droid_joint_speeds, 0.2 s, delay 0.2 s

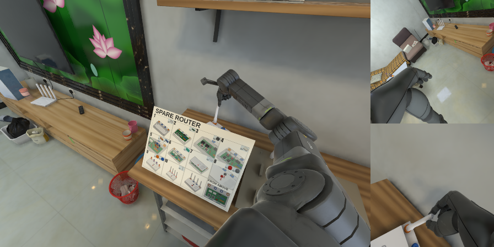R joints 33 65 -15 78 34 -76 50, 483 -648 178, 4 -5 -100, 58 -81 7, 0, tips 14 38 124, 16 58 126, 7 44 73, -10 41 66, -21 40 59. L joints 55 111 -18 125 101 -81 36, 296 417 426, 0 0 -100, -98 -17 0, 96, tips 15 12 123, 21 -106 124, 4 -106 125, -13 -107 122, -28 -104 102. Torso joints 319. Base. Head -39 40. Camera 66 -55 638, 58 -48 -66, -63 -77 1

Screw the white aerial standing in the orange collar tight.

[0.00, 0.00, 0.00, 0.00, 0.00, 0.00, 0.00, 0.93, -0.022, -0.006, 0.000, 0.010, 0.004, 0.000, 0.000, 0.000, 0.000, 0.000, 0.000, 0.000, 0.000, 0.000, 0.000, 0.00, 0.00, 0.01, 0.00, 0.00, 0.00, 0.00, 0.00, 0.000, 0.000, 0.000, 0.000, 0.000, 0.000, 0.000, 0.000, 0.000, 0.000, 0.000, 0.000, 0.000, 0.000, 0.000, 0.000, 0.000, 0.000, 0.00, 0.00, 0.00]
